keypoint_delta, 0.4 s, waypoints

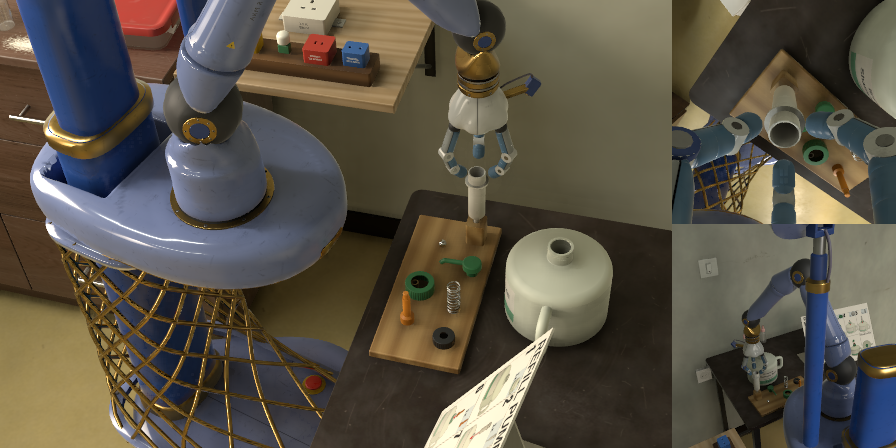R 120 1147 1247, 0 100 0, -12 0 -99, 38, tips 0 -27 147, 23 13 147, -24 14 147. Base. Camera 1328, -6 71 70, 100 9 0

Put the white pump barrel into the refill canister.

R500518499500500495501500505t500502500i498500500m503498500
